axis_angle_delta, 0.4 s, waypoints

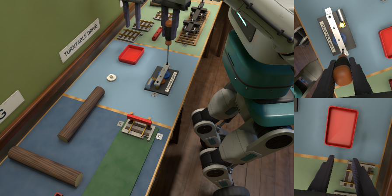R 500 -320 929, 0 0 -100, 92 -40 0, 40. L 351 -126 992, 0 0 -100, 80 -59 0, 29. Base. Camera 450 640 1455, -1 -68 -73, -100 3 -2

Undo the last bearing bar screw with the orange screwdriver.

right position: 0.0 0.0 0.0
left position: 0.0 0.0 0.8; rotation: 0.00 0.00 -1.00 3.4; gripper: 0.0
base: 0.0 0.0 0.0
